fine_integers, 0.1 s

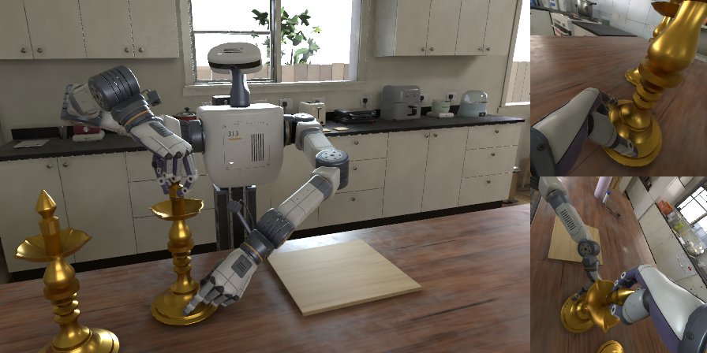R 610 -270 273, -1 -1 -100, 55 83 -1, 18, tips 14 29 124, 24 63 124, 5 62 124, -10 40 61, -21 40 55. L 623 -243 29, -34 -65 -68, -89 46 0, 64, tips 18 6 125, 16 -100 126, 6 -45 64, -10 -43 57, -22 -41 52. Base. Camera 1337 -302 505, -92 28 -29, 29 96 -2
60979,-26962,27253,-9057,-30049,174,1770,1364,2945,12355,2425,6259,12440,539,6171,12360,-979,3993,6101,-2076,4017,5520,62280,-24334,2903,12360,-20383,5448,6403,1816,633,12494,1615,-10022,12561,613,-4518,6365,-1024,-4272,5666,-2179,-4142,5172,0,0,0

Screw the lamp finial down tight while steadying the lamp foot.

61132,-26897,27156,-15766,-27223,55,287,1857,5292,11505,2225,5206,12090,542,5374,12010,-979,4037,5832,-2080,4010,5318,62152,-24477,2277,12354,-20413,5357,4910,1500,-532,12712,1505,-8956,12835,611,-4521,6358,-1033,-4291,5626,-2140,-4063,5251,-3,0,-1
